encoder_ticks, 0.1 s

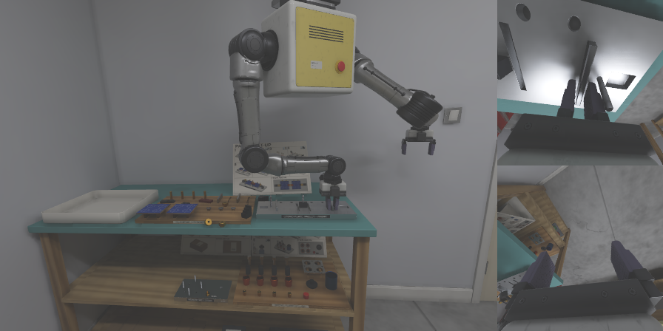R joints -54 0 72 113 51 -90 -11, -119 -560 1038, 1 0 -100, -76 -65 -1, 94. L joints 2 3 -109 90 1 -87 75, -60 -79 857, 0 0 -100, -55 -83 0, 18. Torso joints 760. Base. Camera -714 638 1228, 87 -45 -20, -47 -88 -4
1434,2047,2869,3337,2624,1021,1919,94,2069,2087,812,3074,2055,1062,2901,18,760,0,0,2048

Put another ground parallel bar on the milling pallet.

1434,2047,2869,3338,2625,1021,1919,94,2069,2088,813,3085,2055,1052,2900,23,760,0,0,2048
